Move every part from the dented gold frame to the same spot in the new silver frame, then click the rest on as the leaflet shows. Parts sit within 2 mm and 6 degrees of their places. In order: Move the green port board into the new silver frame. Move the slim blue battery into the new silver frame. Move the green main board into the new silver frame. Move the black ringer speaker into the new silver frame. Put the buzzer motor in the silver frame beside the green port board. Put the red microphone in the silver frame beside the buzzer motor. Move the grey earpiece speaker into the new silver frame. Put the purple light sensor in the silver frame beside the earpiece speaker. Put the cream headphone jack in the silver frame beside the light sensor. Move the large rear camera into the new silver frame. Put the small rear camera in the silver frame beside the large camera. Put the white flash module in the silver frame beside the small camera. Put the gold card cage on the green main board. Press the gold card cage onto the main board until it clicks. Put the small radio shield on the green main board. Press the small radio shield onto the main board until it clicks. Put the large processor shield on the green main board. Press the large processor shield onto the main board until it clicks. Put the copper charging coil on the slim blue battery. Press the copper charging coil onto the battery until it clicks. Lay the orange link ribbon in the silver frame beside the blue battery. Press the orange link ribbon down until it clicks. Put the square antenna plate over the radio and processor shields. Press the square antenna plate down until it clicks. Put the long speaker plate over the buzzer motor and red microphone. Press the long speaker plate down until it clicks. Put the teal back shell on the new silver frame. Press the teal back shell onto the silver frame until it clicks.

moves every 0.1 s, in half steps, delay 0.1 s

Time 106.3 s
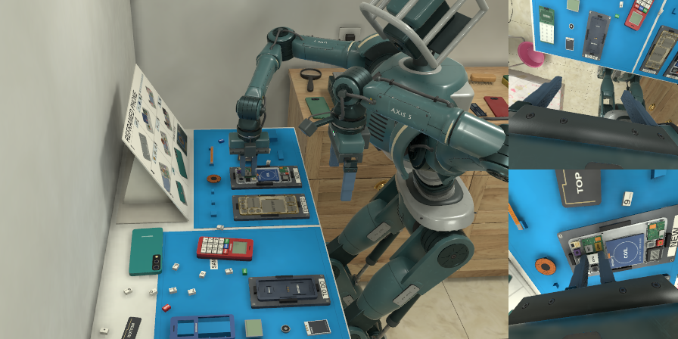C535 R499754608500600500600500509019e523682677 L545683501501600500491500600110e608636461

hold
R500496500
R500492500
R500492500
R500494500
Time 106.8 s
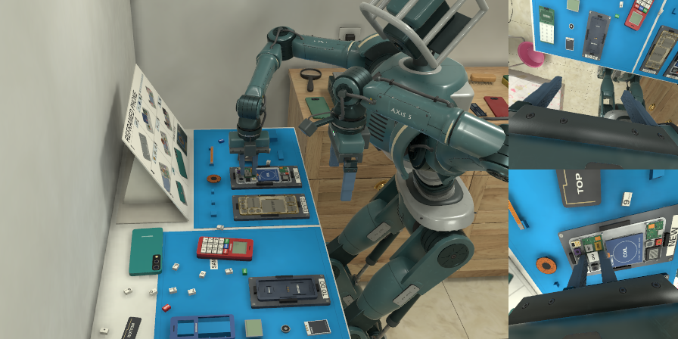C535 R499753608500600500600500509023e523681678 L545683501501600500491500600110e608636461

hold
hold
R500500500500500500477
hold
hold
